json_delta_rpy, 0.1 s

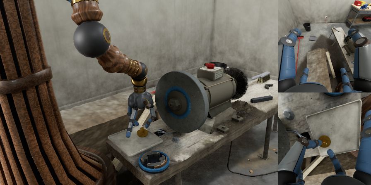R 325 -327 71, 0 0 -100, -2 100 0, 34, tips 0 -27 179, 146 0 158, 0 27 179, -146 0 158. L 641 196 726, 66 -56 -50, -13 -74 66, 195, tips 0 110 179, 110 0 179, 0 -110 179, -110 0 179. Base. Camera -607 -816 655, 82 44 -36, 45 -89 -6

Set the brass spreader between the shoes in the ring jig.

{"right": {"position": {"x": -0.1, "y": 0.1, "z": -0.4}}}
